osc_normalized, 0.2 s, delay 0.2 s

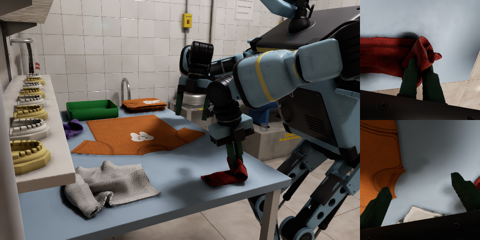R 504 -33 888, 19 16 -97, -66 75 -1, 90. L 447 186 809, -26 1 -97, -97 0 26, 9. Base. Camera 828 797 1129, -31 -91 -28, -95 32 3

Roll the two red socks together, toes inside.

[0.000, 0.000, 0.000, 0.000, 0.000, 0.000, -0.64, 0.045, -0.002, 0.000, 0.006, 0.143, 0.001, 0.90, 0.000, 0.000, 0.000]
